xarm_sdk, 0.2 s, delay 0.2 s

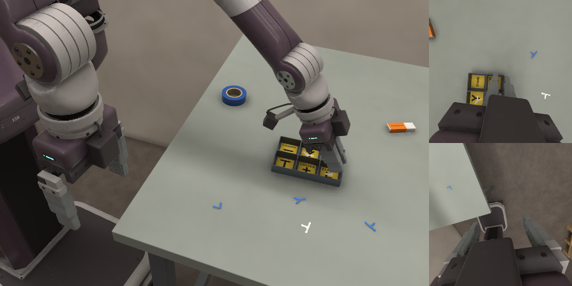R 412 -190 198, 0 0 -100, 0 -100 0, 94. L 682 170 57, 46 10 -88, 6 -99 -8, 13. Camera 719 -447 632, -32 66 -68, 89 45 1
right.set_servo_cartesian([411.6, -189.5, 197.8, 180.0, 0.0, 0.0])
right.set_gripper_position(850)
left.set_servo_cartesian([681.6, 169.8, 57.2, -174.7, -27.5, 1.2])
left.set_gripper_position(115)

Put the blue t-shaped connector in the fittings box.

right.set_servo_cartesian([411.5, -189.4, 197.8, 180.0, 0.0, 0.0])
left.set_servo_cartesian([731.2, 130.5, 58.0, -179.1, -34.1, -12.2])
